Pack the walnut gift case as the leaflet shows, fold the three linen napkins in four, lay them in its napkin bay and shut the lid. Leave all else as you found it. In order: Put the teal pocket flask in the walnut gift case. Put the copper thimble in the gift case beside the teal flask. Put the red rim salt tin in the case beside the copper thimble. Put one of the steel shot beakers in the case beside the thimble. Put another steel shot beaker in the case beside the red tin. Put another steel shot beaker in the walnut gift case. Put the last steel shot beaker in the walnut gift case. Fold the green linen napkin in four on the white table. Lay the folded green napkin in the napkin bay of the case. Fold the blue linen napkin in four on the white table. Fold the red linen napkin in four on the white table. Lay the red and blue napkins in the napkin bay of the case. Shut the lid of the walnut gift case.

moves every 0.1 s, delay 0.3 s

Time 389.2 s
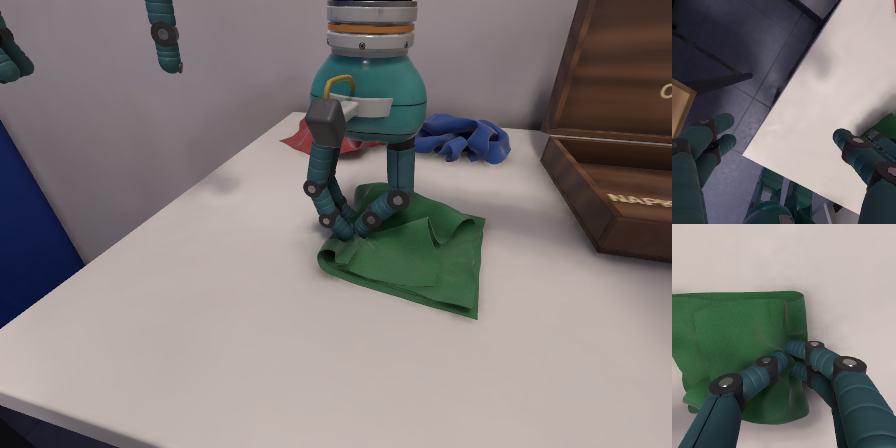C534 R506543316499600501407499537000t500497646i512509647m488510646e556447275 L451507323500600500597500526096t500557646i512444646m488444647e388440284 E514534

R500491500t500524485
R501491500e499492498
R501491500
R500491500
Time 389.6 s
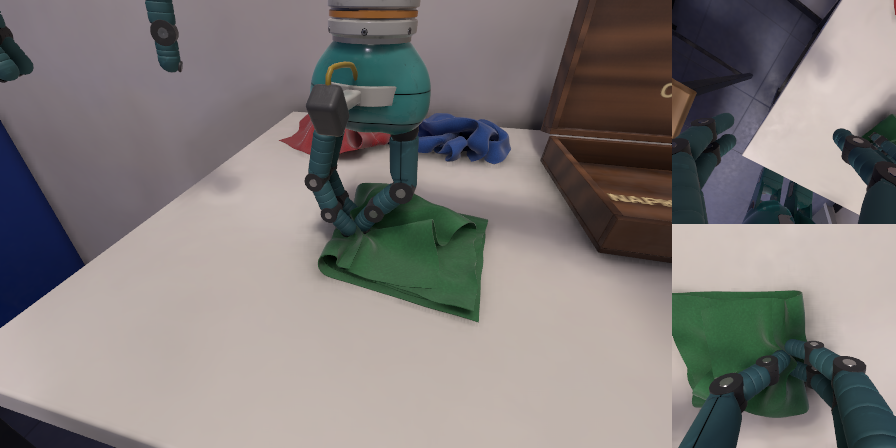C534 R506540316499600500407499537000t500498645i512509647m488510646e556445274 L451507323500600500597500526096t500557646i512444646m488444647e388440284 E514534

R500492500
R500491500
R501491499
R501492499
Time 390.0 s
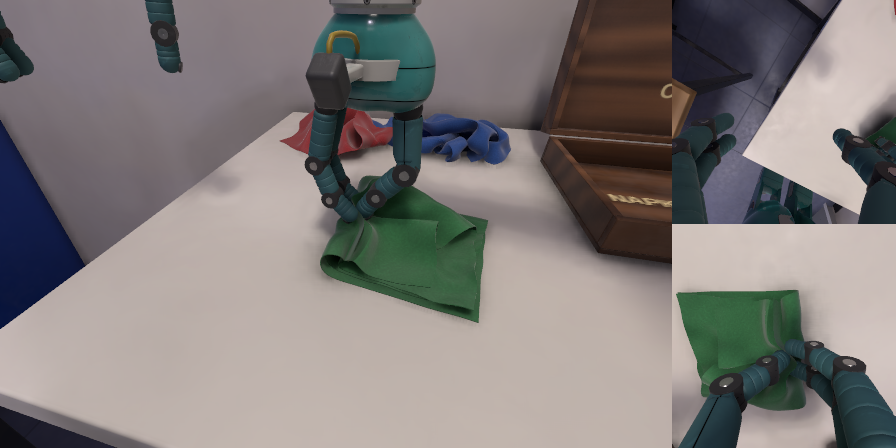C534 R506536316499600500407499537000t500498645i512509647m488510646e557442273 L451507323500600500597500526096t500557646i512444646m488444647e388440284 E514534

R500493500
R500494500
hold
hold
